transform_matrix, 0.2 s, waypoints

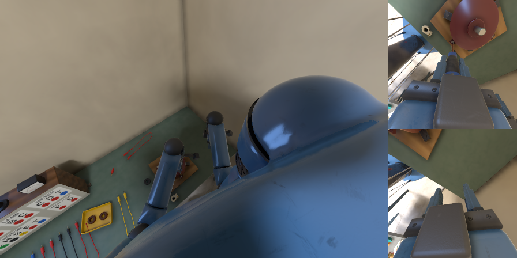R 351 -379 200, 0 0 -100, 75 -66 0, 52. L 341 -149 214, 0 0 -100, 67 -75 0, 30. Base. Camera 86 -45 951, 44 -35 -83, -62 -78 0
right matrix: 0.656 0.755 0.002 0.351 0.755 -0.656 0.000 -0.379 0.002 0.002 -1.000 0.200; gripper: 0.052
left matrix: 0.746 0.666 -0.001 0.341 0.666 -0.746 -0.001 -0.149 -0.002 0.000 -1.000 0.214; gripper: 0.030
base: 0.000 0.000 0.000

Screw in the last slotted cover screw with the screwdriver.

right matrix: 0.656 0.755 0.002 0.351 0.755 -0.656 0.000 -0.380 0.002 0.001 -1.000 0.200
left matrix: 0.321 0.947 -0.001 0.341 0.947 -0.321 -0.002 -0.149 -0.002 0.000 -1.000 0.215; gripper: 0.020
